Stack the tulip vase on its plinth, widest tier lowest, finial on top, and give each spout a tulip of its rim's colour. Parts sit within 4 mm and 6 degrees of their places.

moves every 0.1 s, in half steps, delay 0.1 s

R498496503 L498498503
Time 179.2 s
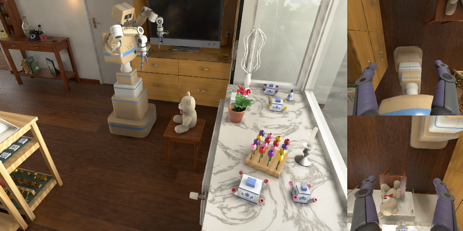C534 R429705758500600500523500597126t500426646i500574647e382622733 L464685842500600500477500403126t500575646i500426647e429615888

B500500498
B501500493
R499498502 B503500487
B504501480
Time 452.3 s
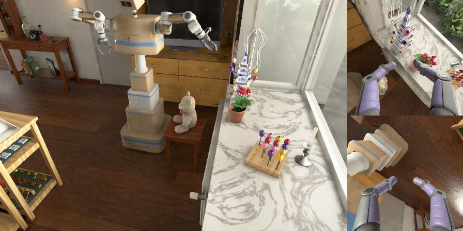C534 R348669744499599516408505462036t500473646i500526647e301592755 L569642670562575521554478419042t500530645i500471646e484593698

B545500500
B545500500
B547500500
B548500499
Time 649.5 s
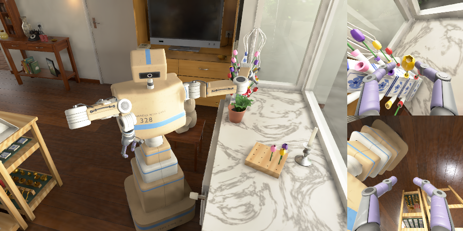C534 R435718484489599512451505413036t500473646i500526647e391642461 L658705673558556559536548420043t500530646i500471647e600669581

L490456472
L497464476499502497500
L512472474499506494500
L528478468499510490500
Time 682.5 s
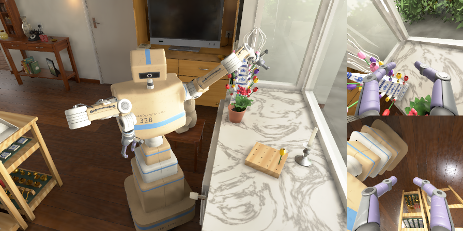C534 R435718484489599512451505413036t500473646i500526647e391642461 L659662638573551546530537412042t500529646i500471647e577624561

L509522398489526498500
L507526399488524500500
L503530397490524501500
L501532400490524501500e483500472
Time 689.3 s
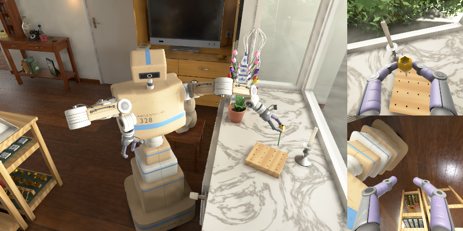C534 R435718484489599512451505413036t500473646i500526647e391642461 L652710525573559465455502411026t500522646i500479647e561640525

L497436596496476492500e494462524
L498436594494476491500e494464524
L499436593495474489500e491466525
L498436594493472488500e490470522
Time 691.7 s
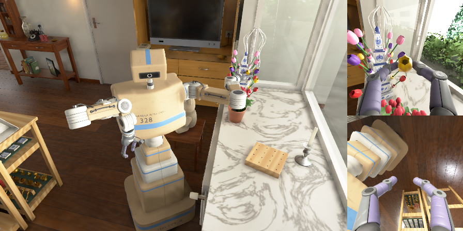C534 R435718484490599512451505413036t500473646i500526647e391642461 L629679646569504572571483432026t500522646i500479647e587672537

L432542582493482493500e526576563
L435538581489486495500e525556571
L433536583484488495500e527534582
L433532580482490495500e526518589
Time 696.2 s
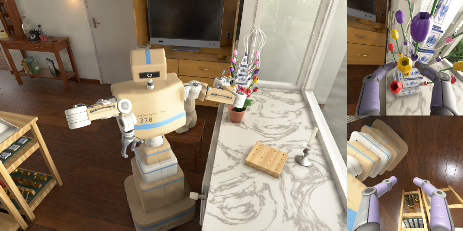C534 R435718484490599512451505413036t500473646i500526647e391642461 L610708687554523581583470453042t500530646i500471647e598692576

L469466470
L472464470
L485458461502500501500
L499450451505500503500
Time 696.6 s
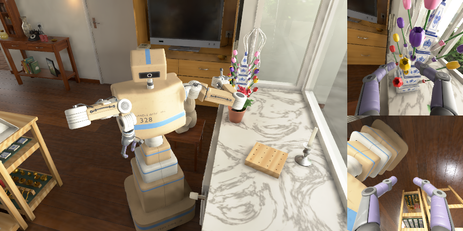C534 R435718484489599512451505413036t500473646i500526647e391642461 L605702681554523581583470453042t500530646i500471647e598693572

L515442441507498504500
L526434431508498505500
L534430429508498505500
L538432434508498505500
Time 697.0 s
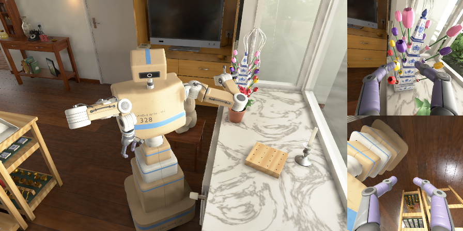C534 R435718484489599511451505413036t500473646i500526647e391642461 L607690668552520583584475453042t500530646i500471647e597689562

L543430435508498505500
L546432434508496505500
L547432435510496507500
L545436439508496505500
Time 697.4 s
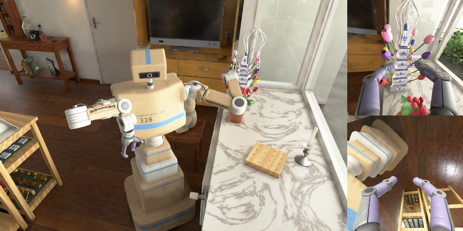C534 R435718484489599511451505413036t500473646i500526647e392642461 L617676654550517585586482453042t500530646i500471647e592687547

L537444450507496504500
L530454458507496504500
L521466471505496503500
L515476481
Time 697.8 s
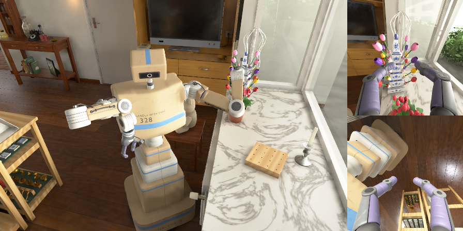C534 R435718484489599512451505413036t500473646i500526647e391642461 L625665643546515587589488455042t500530646i500471647e587686539

L505486492503500499500
hold
L496498502500500500500
L496498502
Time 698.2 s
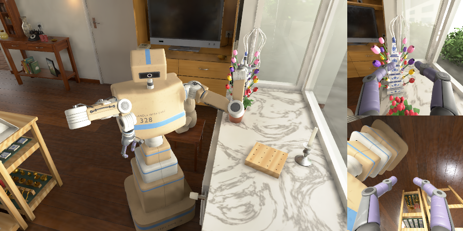C534 R435718484489599512451505413036t500473646i500526647e391642461 L628662640546513588589490455042t500530646i500471647e586685537

hold
hold
hold
hold
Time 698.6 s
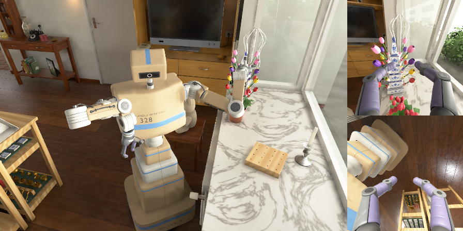C534 R435718484490599512451505413036t500473646i500526647e391642461 L628662640545514588589490456042t500530646i500471647e586685537

hold
hold
hold
hold
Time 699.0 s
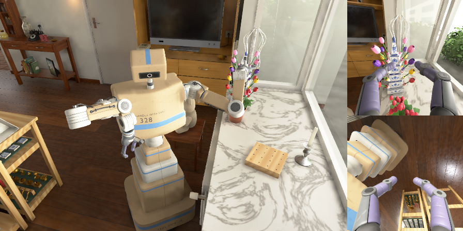C534 R435718484489599512451505413036t500473646i500526647e391642461 L628662640545514588589490456042t500530646i500471647e586685537

done
